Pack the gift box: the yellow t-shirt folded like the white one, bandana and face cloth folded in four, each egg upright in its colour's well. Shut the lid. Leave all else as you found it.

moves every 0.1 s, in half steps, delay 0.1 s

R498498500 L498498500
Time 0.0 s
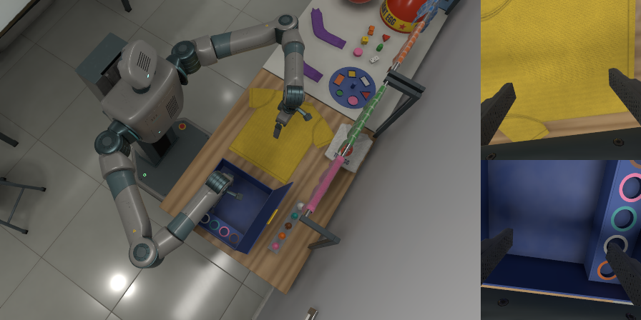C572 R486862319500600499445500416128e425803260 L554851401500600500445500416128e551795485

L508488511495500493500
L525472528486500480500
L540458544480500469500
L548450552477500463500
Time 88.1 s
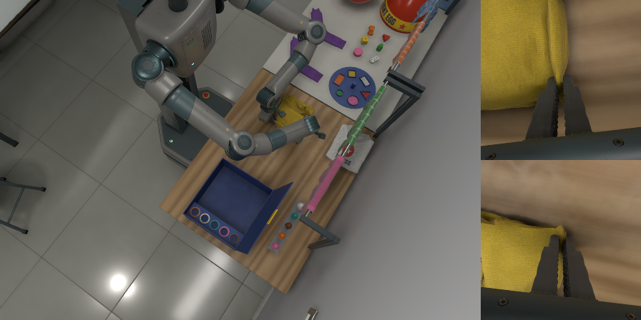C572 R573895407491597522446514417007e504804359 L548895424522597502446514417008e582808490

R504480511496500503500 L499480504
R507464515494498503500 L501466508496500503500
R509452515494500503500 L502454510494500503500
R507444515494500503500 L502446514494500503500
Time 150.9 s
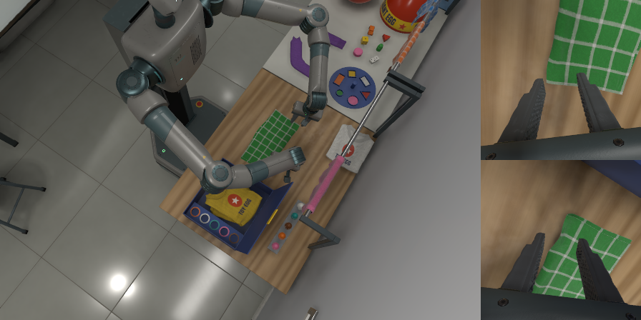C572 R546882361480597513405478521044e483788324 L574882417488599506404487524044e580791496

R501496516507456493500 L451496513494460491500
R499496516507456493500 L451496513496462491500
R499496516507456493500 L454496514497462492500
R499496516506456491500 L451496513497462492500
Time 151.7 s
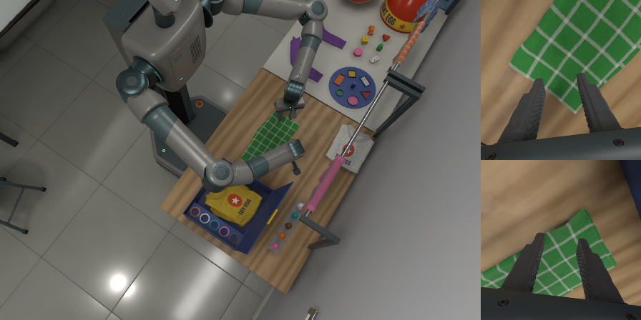C572 R547881366483598511405486472044e485788325 L560881422498600497402498481044e579793505

R502496520509458492500 L454498514496460491500
R510500531507460495500 L452496515496460491500e495518495
R516504544507464495500 L453496510494462491500e494520491
R524508557505464495500 L450500493495462493500e495522470
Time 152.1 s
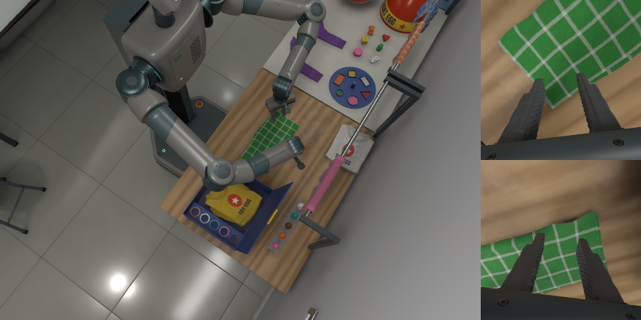C572 R548881370484598511417492445044e486788326 L551881425506600495411503455044e578797505

R527510558505466495500 L448506471493464497500
R527510560505466495500 L447508453494464499500
R527510558506466497500 L446510447494466499500
R527510558506466497500 L446510447493466497500
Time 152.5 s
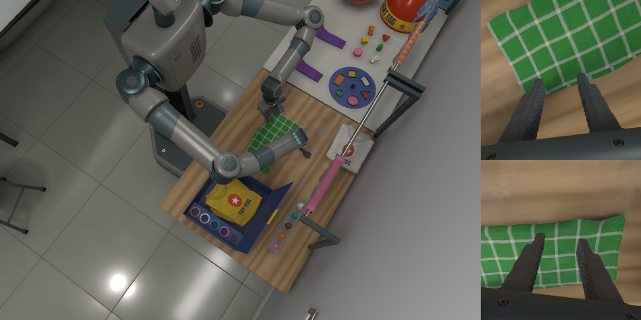C572 R552882380484598510430496429044e492790334 L543881421510599493423503437044e577801499

R524508555505468495500 L446510447493466497500
R517504540503478495500 L446510449493466497500
L450508450493468497500
L463504466494478499500
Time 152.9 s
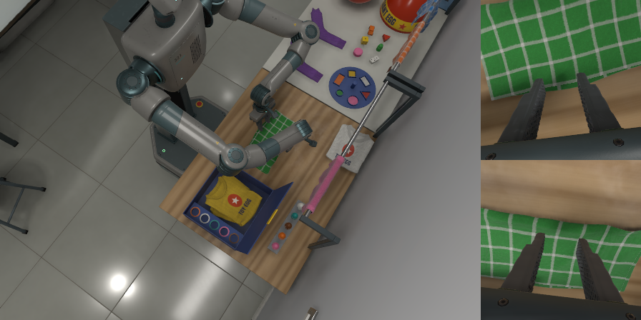C572 R557884389484598510444500417044e497792342 L534883412513599492437502422044e573809487

L478502482496488499500
hold
hold
hold
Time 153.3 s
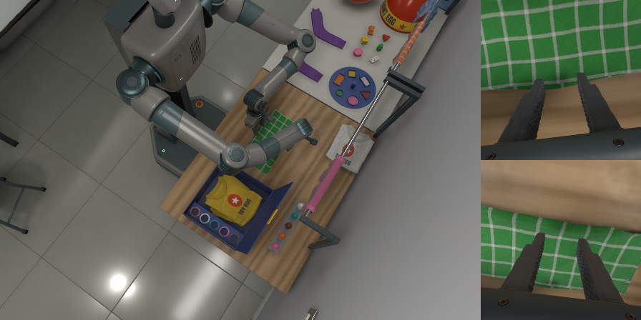C572 R557884390484598510445500416044e497792342 L529884408515598491446500416044e570814481

hold
hold
R498500498 L500498498
hold
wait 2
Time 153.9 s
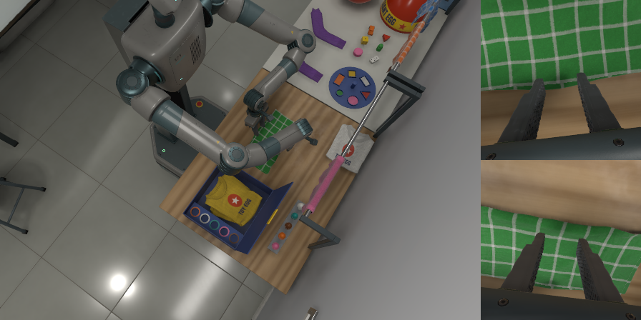C572 R558884389484598510445500416044e497792342 L530884408515598490446500416044e570814481

hold
R496516501 L498516502
R494532501 L499534504e495512505
R492548501 L499548506
R492548503 L499548506
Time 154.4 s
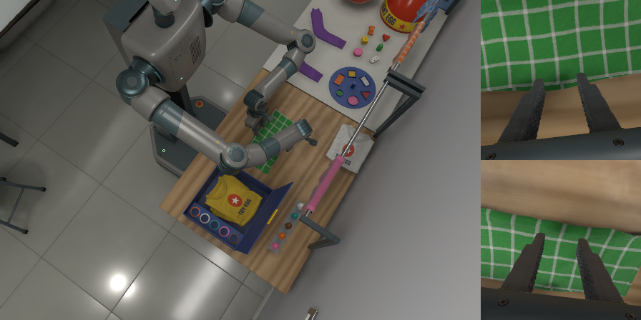C572 R557887389484598510445500416044e497794343 L530887408515598490445500416044e570815482

R494540501 L499540504
R496528501 L498530502
R496520501 L498522500
R498514500 L496518501
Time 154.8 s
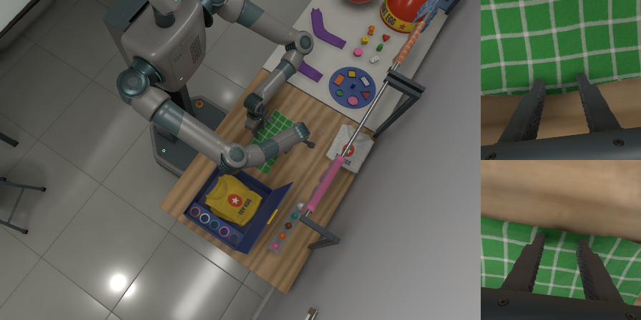C572 R557894390484598510445500416044e497798344 L530894409515598491446500416044e569818483

R498508500
L498504500
hold
R498500500
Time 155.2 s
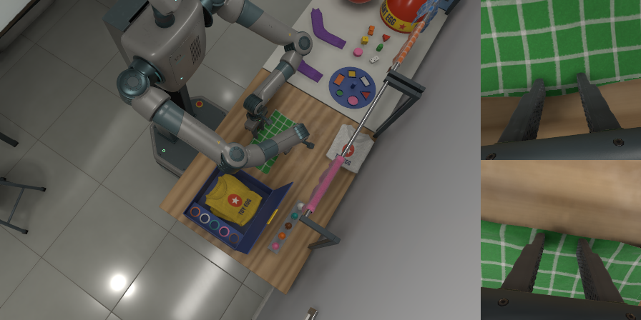C572 R557896390484598510445500416044e497800345 L530896409515598490445500416044e568819484

hold
hold
hold
R498500500500500500495 L498502500500500500495
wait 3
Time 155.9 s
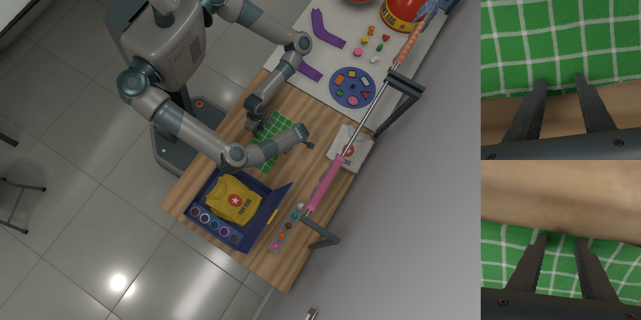C572 R557896390484598510445500416039e497800345 L530896408515598490445500416039e568819484

R498500500502500500494 L498502500500500500494
hold
hold
hold
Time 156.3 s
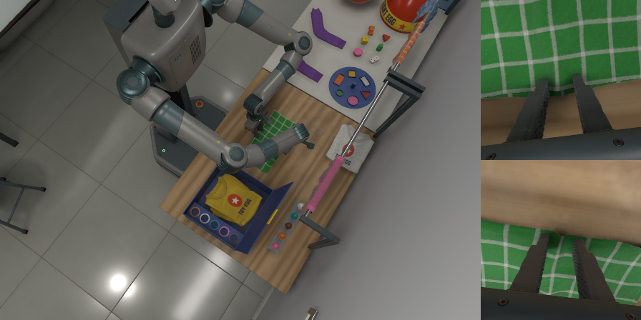C572 R557896390484598511445500416033e497800345 L530896408515598490445500416033e568819484

R498500500500500500496 L500502500500500500496
hold
R498500500500500500495 L500502500500500500494
hold
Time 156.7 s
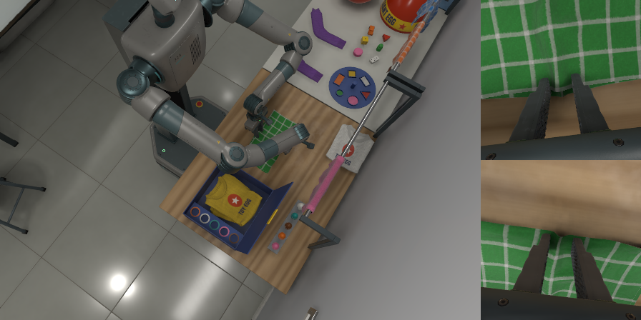C572 R557896390484598511445500416024e497800345 L530896408515598490445500416024e568819484

R496500501500500500494 L498502502500500500496
hold
R496500501500500500496 L498502502500500500494
R498500500
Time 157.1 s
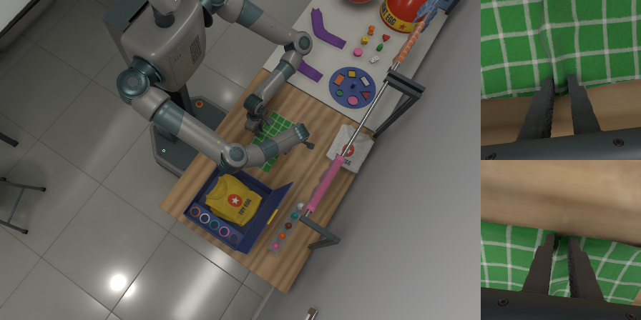C572 R557896390484598511445500416015e497800345 L530896408515598490445500416014e568819484

R498500500500500500495 L498502500502500500496
hold
hold
L498502500500500500500
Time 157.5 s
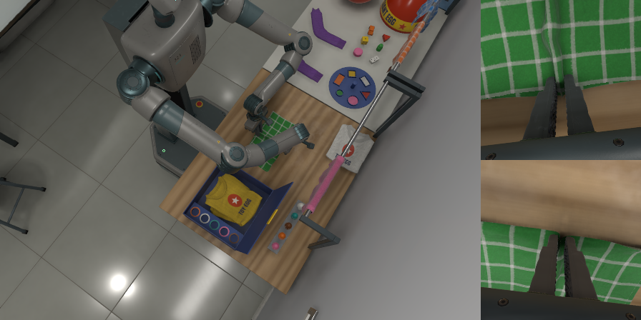C572 R557896390484598510445500416010e497800345 L530896408515598491445500416012e568819483

R498500500500500500497 L498502500500500500495
hold
R498500500500500500495 L498502502500500500495
L498502502500500500495
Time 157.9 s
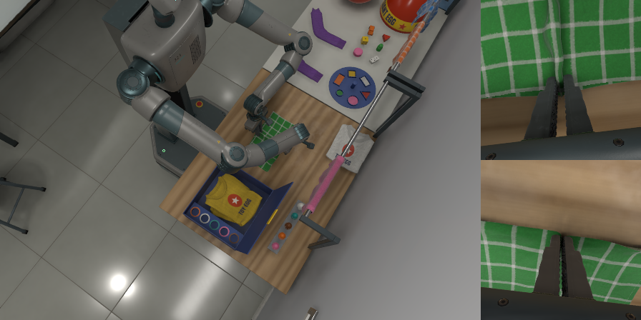C572 R557896390484598510445500416002e497800345 L530896408515598491445500416009e568819483

L498502500500500500495
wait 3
R498488502 L498488498
R499474504 L498474498
R501462504 L497462496
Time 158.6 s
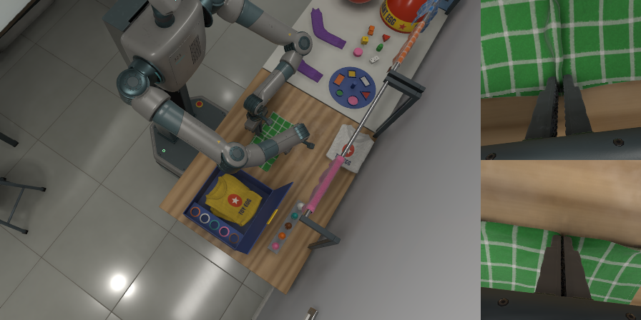C572 R557896390484598511445500416002e497800345 L530896408515599491445500416009e568819483

R498456502 L496458499
R498454500 L496454499e510474490
R496452501 L498452500e513470492
R498448498 L498448498
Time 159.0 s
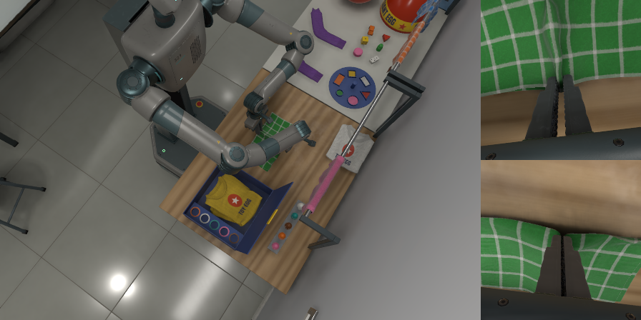C572 R557890390484598510445500416002e497796344 L529890408515598491445500416009e569816482

R498446498 L498448500
R498444498 L498444500
R498438500 L496438501
R498432502 L498432500
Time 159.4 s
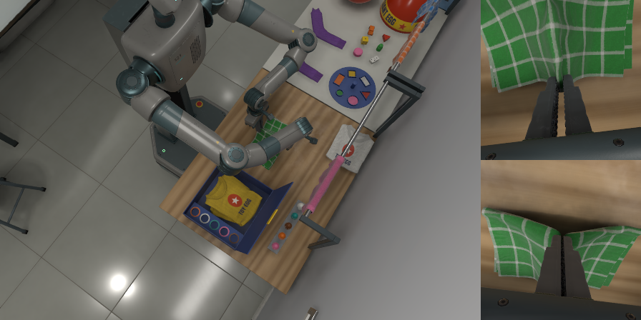C572 R557881390484598510445500416002e497790341 L529881408515598491445500416009e571811481

R498428500 L498428500
R496426501 L498428500e514456487
R496428499 L498428500e514454487
R496426501 L498428498e512454486
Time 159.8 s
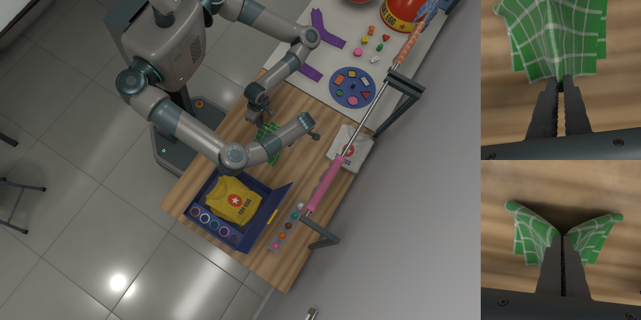C572 R557871390484598510445500416002e497784339 L530871408515598490445500416009e574805479

R498426498 L496426499e512456490
R493424495500502500500 L493424497500502500500e510454486
R490424492500504500500 L493424497500506500500e510450486
R485424486500508500500 L493426493500508500500e509446484
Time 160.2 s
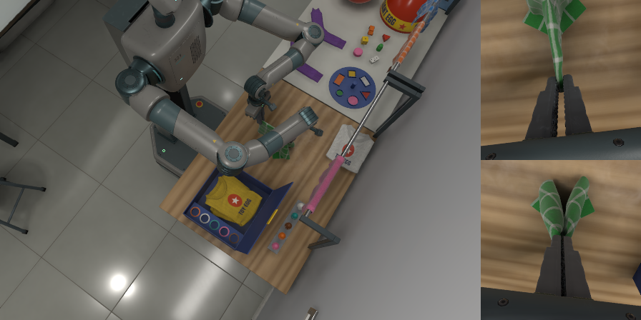C572 R557857390484598510445500417002e497776337 L529857408515598490445500416009e575797477

R482426481500512500500 L490428492500512500500e509434482
R477430476500514500500 L488430490500514500500e509422482
R475432472500516500500 L485432486500516500500e507422481
R470438469500518502500 L483438487500518500500e500440480
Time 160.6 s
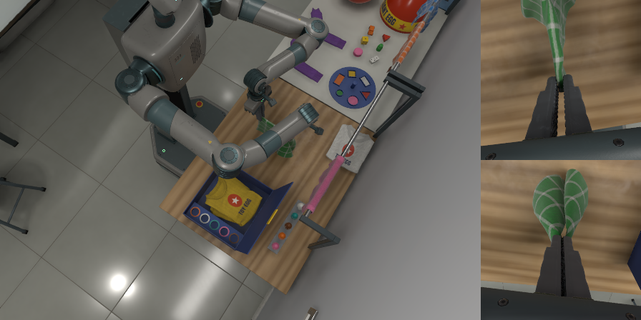C572 R554844387485598511440500420002e493769333 L528844407514598489440500420009e577786474

R468444467502520502500 L481444485500520500500
R458450461502526502500 L478450482502526502500
R448452450502532502500e441470443 L476452478502532502500
R437454444502540502500 L471454473502538502500
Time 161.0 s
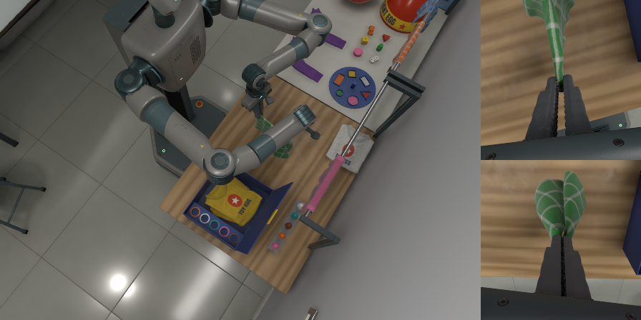C572 R549835381486598514431500428002e487763326 L525834404513598488431500428009e577777470

R430458439503542504500 L468458469502542502500
R426464438503544504500 L465466466502544502500
R422470437503544504500 L467472463502544502500
R420478437503544504500 L466478459502546502500
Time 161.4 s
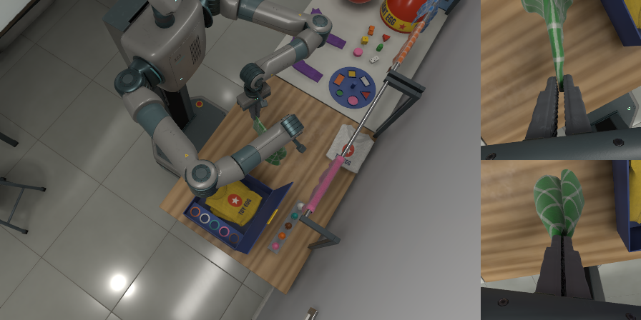C572 R538827371489598518416501446002e473758314 L521827399509599487416500446009e576772465

R418482438503546504500 L466482455502546502500
R418488438503544504500e393496446 L463488454502544502500
R416490438502544502500e388496451 L463490450502542502500
R411492435502544502500e376498453 L462492446502544500500
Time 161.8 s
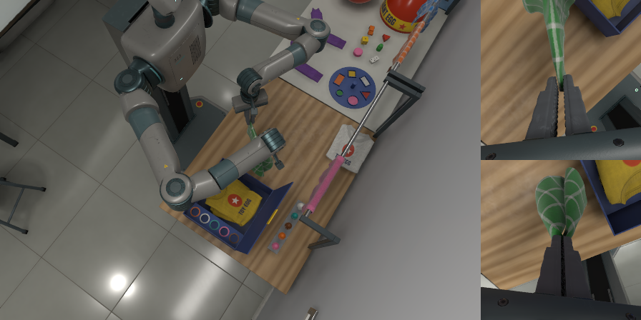C572 R526825361493597522405500468002e455757303 L516825392505599487405500468009e573770457

R409492433502544502500e371504458 L461492440500544500500
R407492433504546501500e366506465 L458494436500546500500
R405496436504544501500 L456496435502544500500
R408496439502544502500 L456498437502544500500
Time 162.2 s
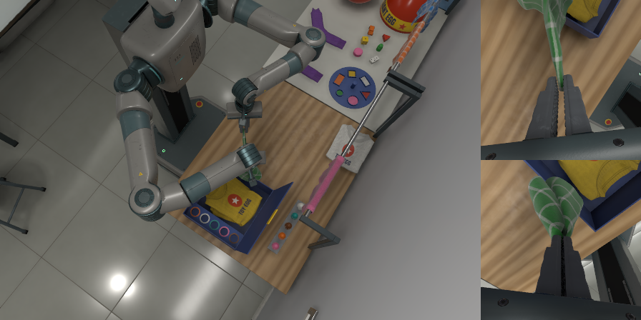C572 R509823348500597525400501497002e432757296 L508823381501599489400500497008e568769447

R410498441502542502500 L456496437502542500500
R411498443502540502500 L456498437502540500500
R409500443502540500500 L455500433502540500500
R409500445502540500500 L453502431500538498500
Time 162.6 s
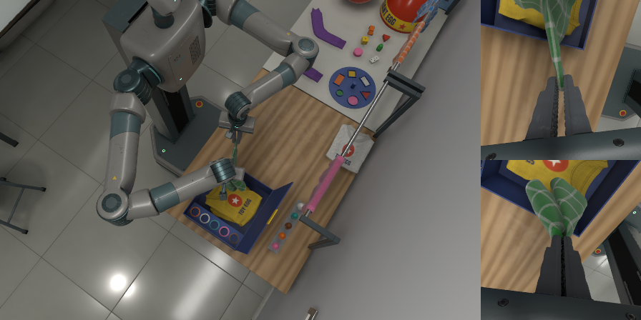C572 R493823337506596526403500523002e408759293 L501823369498600491403500523008e560769436

R409502447502538500500 L451502430500538498500
R409502447502538500500 L448502428500538498500
R414504450502536500500 L451504430502536498500
R439502464502526500500 L465502451500526500500
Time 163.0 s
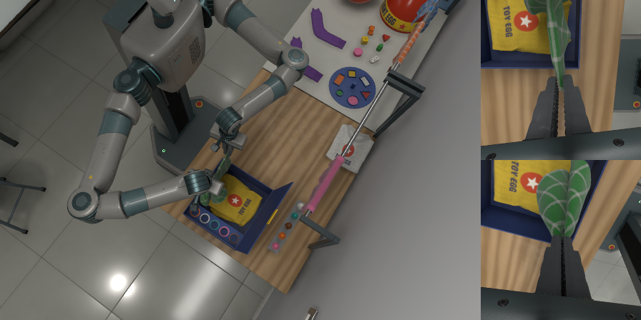C572 R478824327513596525410500545002e385763296 L492824357497600493410500545008e550768425

R467500484 L480500477
L495498497498504500500
hold
hold
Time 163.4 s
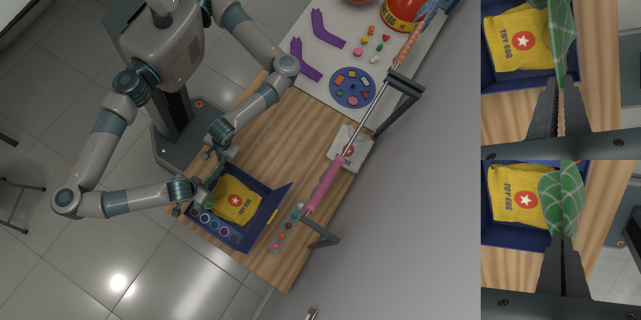C572 R470824322516595525416500555002e374765299 L487824350496600494416500555008e545768419

hold
hold
hold
R499498506 L497498505
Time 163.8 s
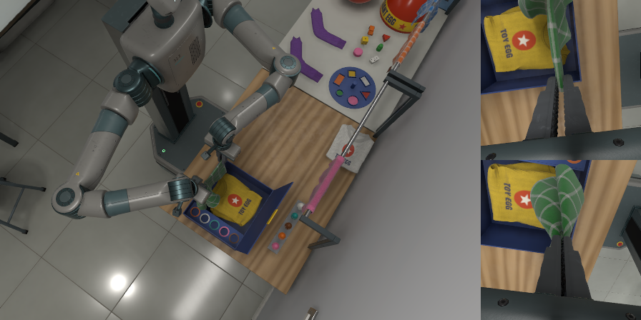C572 R470824323516596525416500554002e374765299 L488824350496600494416500555008e544768419

hold
hold
hold
hold
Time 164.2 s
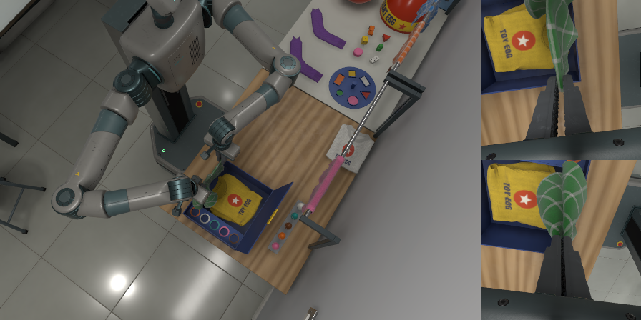C572 R470824323516596525416500554002e375765299 L488824350496600494416500555008e544768419

hold
hold
hold
hold
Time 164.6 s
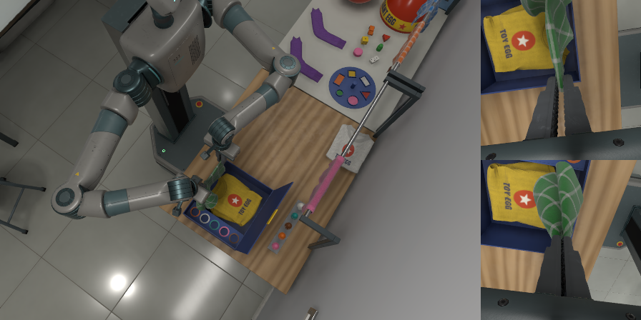C572 R470824323516596525416500554002e374765299 L487824350496600494416500555008e544768419

hold
hold
hold
hold
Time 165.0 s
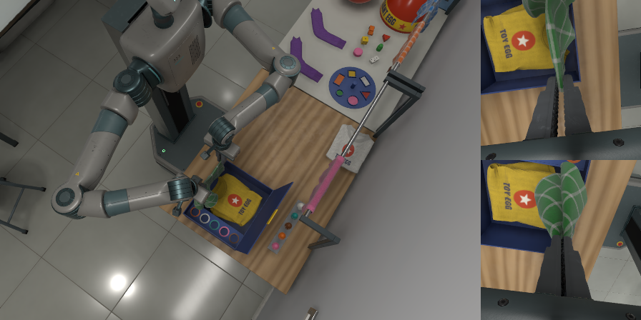C572 R470824323516596525416500554002e375765299 L487824350496600494416500555008e544768419

hold
hold
hold
hold
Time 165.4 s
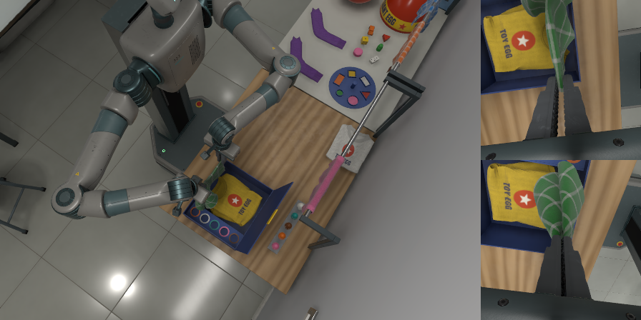C572 R470824323516596525416500554002e375765299 L487824350496600494416500555008e544768419

hold
hold
hold
hold
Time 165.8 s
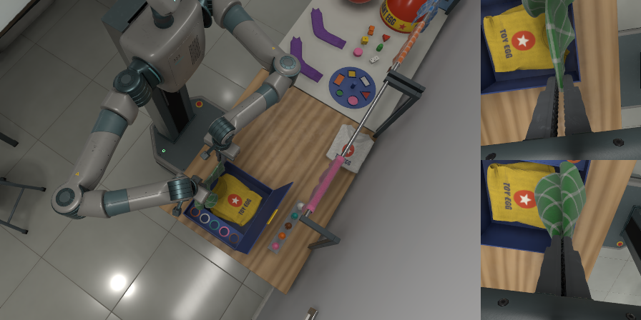C572 R470824323516596525416500554002e375765299 L487824350496600494416500555008e544768419

hold
hold
hold
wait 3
R467500522 L468498524
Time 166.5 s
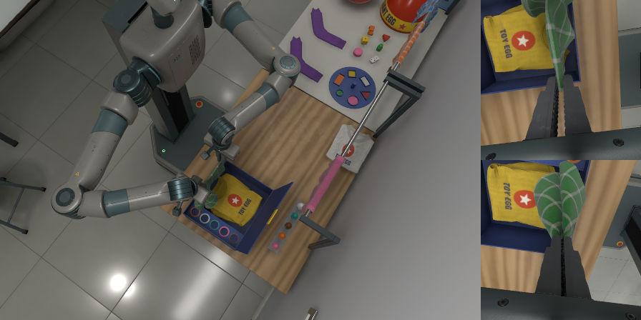C572 R470824323516596525416500554002e375765299 L487824350496600494416500555008e544768419

R436502542 L437500544
R415504556 L415504558
R415506558 L415506558e478502482
R428510552 L428512550
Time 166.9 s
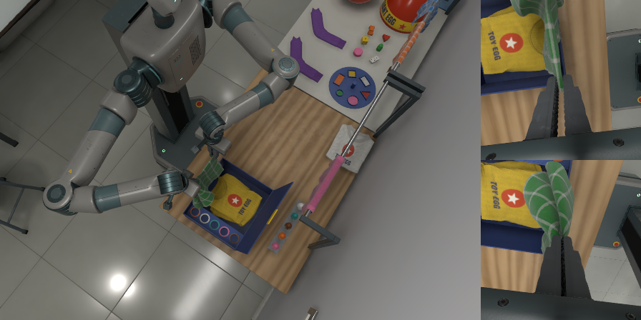C572 R460825329517596524416501555002e366767302 L478825357497600493416501555008e543769418

R444514540500500502500 L444516540
R461520529 L461522529
R473528519 L473530521
R482544513 L482544515
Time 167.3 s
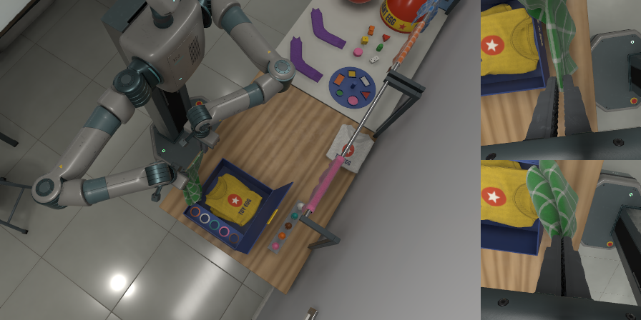C572 R451827335516596524416500554002e357768307 L469827362497600494416501555008e540770416

R486560511 L486560511
R490574510 L491574508
R491578508 L493578507
R495570505 L495572507
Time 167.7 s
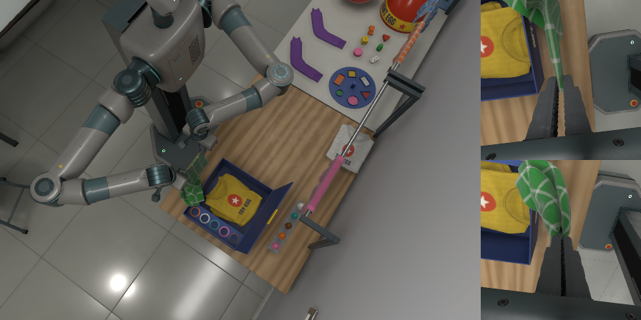C572 R448839337516596525416500554002e354770308 L466839364496600494416500555008e539776415

R498556502 L499558504
R509540496498502498500 L509540496
R524528488497502496500 L524528488497500496500
R542518476495500495500 L542518476497500494500
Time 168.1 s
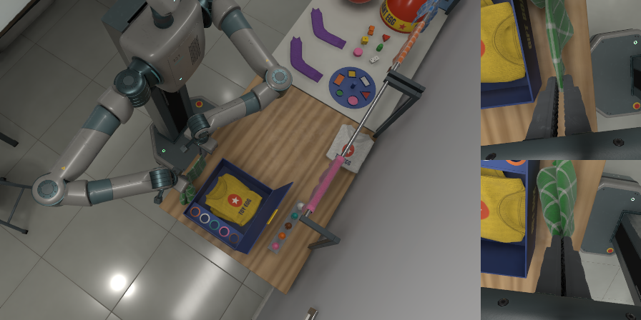C572 R449849337516596524416500555002e355770308 L466849364496600494416500555008e539783416

R555514466494500491500 L555514468495500493500
R564512460494500491500 L564512462494500491500
R564512460494500491500 L566512460492500491500
R561514465494500491500e547498477 L560514463492500491500e507500505
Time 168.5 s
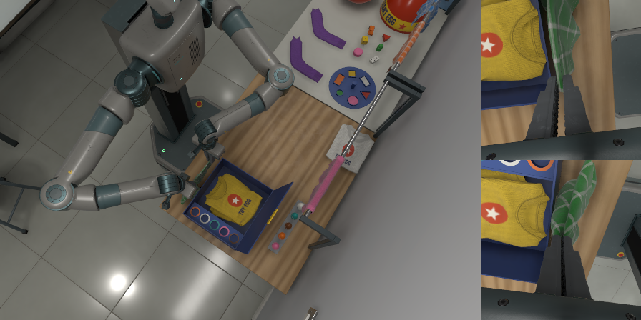C572 R458852331520595522416505554002e361771305 L476852358501600491416505555008e541783418

R553518468494500491500e541496480 L553518468494500491500e505498503
R550522471494502491500 L548524471495500493500e502500502
R544528472495502493500 L544528474495500493500
R542532474495500493500 L544532474495498495500
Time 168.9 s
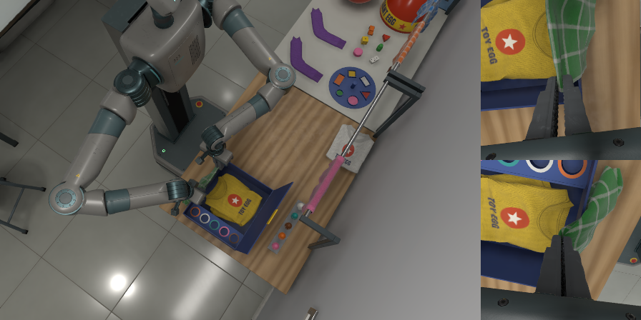C572 R467855324525595519417511554002e368771301 L485855352505599488417511555008e543783419

R540534475495500495500 L542534476495498495500
R540534476495500495500 L540536476495500495500
R539536479495502495500 L537536479495500495500
R537540479495500493500 L535540480497500494500
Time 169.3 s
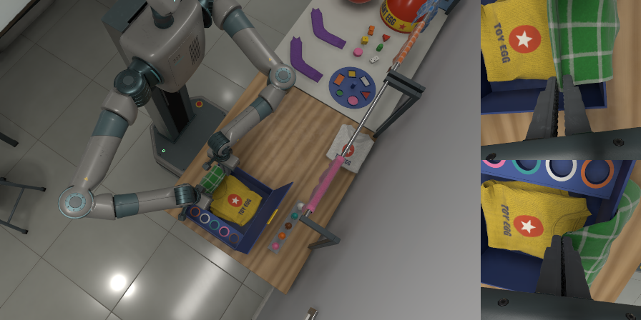C572 R474862320527595517417514554002e375772299 L492862347508599486417515554008e543785420

R533544480495500493500 L533544482497500492500
R531546480497500492500 L531546482497500492500
R531548482497502494500 L529548483495500495500
R532546484497500494500 L529546483495500497500
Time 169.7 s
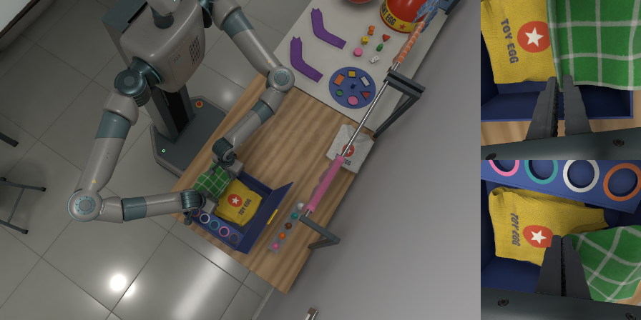C572 R480870316531594515418518554002e380774297 L498870343512598484418519554008e543789420

R531542482 L531542482
R531536482 L531536482498500498500
R531530482 L531530482
R531526482 L531526482500500500500
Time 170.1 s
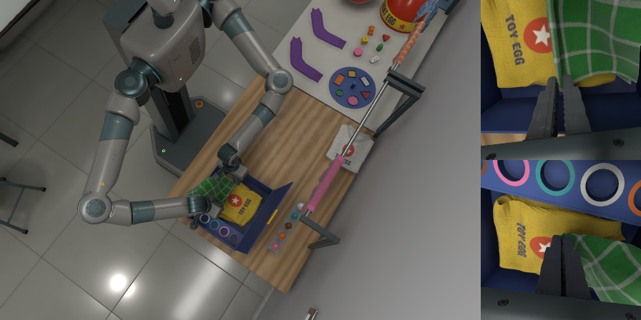C572 R485876313532594514418520553002e387777295 L503876340513598483418520554008e542793421

R531522480500502502500 L533522482
R531520482 L531520482501500504500
R531518482501502504500e548504494 L531518482501500504500
R531514482501500504500 L529516483
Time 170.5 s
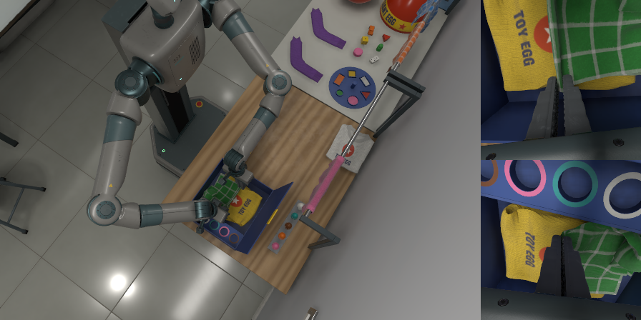C572 R491882309531594515418519554002e394779294 L509881336512598484418519554008e541796421

R529510483 L529512483502500502500
R528508485500500502500 L528508485502500502500
R526506485500500502500 L528506485503500504500e488498492
R526506485500500502500 L526506487e488500490
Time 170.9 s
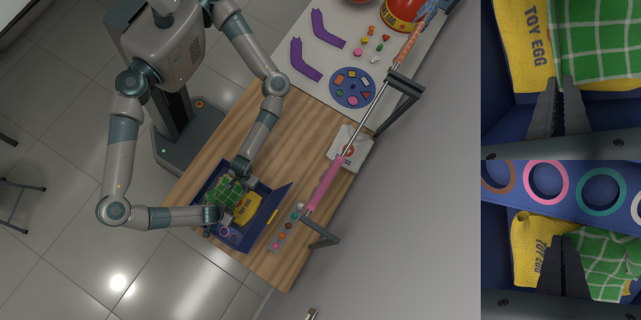C572 R497884305530594515418517554002e401779294 L514884333510598485418517554008e539797420

R526504487502500502500 L526504487
R524502488502500502500 L524502488500500502500
R522500488 L520502488
R515498493500500502500 L513500492500500502500
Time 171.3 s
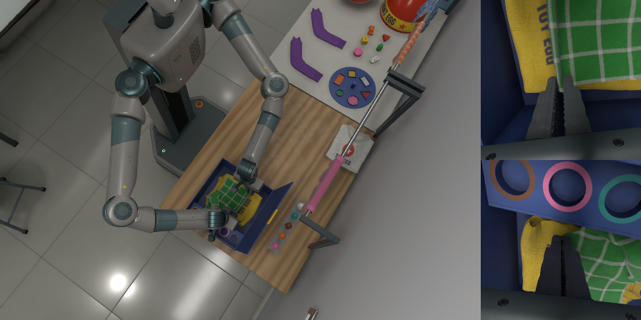C572 R501885303528594517417515554002e406781293 L519885330509599486417515554008e538797419

R508498499
hold
hold
hold
L501498504
